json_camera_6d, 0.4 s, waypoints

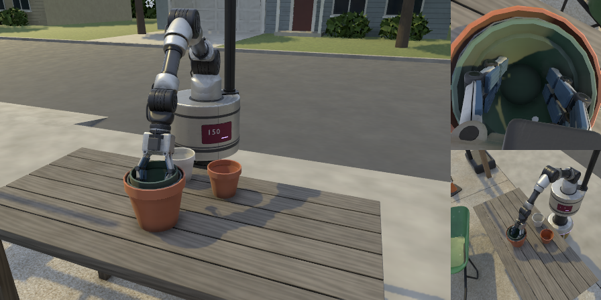R -211 108 1023, -9 99 -6, -98 -8 16, 71. Camera 626, 0 -92 -39
{"arm": {"position": [-0.211, 0.108, 1.023], "rotation": [-0.157, -0.072, -0.985, -0.984, -0.078, 0.162], "gripper": 0.071}}

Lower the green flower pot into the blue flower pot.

{"arm": {"position": [-0.211, 0.126, 1.033], "rotation": [-0.157, -0.071, -0.985, -0.984, -0.078, 0.162], "gripper": 0.111}}
